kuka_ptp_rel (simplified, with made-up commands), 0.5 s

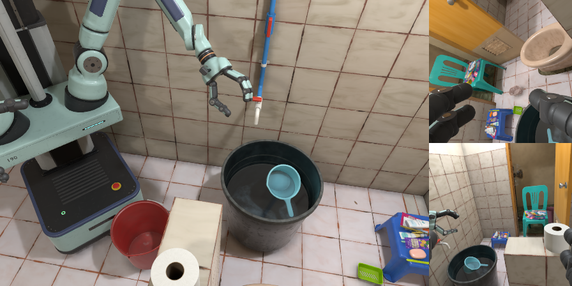R joints -12 0 -16 120 60 61 -33, 559 -104 1109, 50 85 -19, 82 -53 -21, 152, tips 0 -92 177, 15 90 178, -15 90 178. L joints 77 5 37 123 99 27 -118, 576 543 906, 87 4 -50, -38 -58 -72, 69, tips 0 48 177, 15 -44 178, -15 -44 178. Torso joints 320. Camera 1227 -21 1644, -54 40 -74, 58 82 1

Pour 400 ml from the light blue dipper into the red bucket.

R: PTP_REL {A1 -0.08, A2 -0.01, A3 0.08, A4 0.01, A5 0.06, A6 -0.19, A7 0.10}
L: PTP_REL {A1 -14.73, A2 13.46, A3 -6.38, A4 -12.37, A5 13.25, A6 -27.27, A7 -1.97}
L: GRIP(67.4)
L: SET_thumb({thumb_x 0.0, thumb_y -3.4, thumb_z 0.8})
L: SET_index({index_x 0.0, index_y -3.3, index_z 1.0})
L: SET_middle({middle_x 0.0, middle_y -3.3, middle_z 1.0})
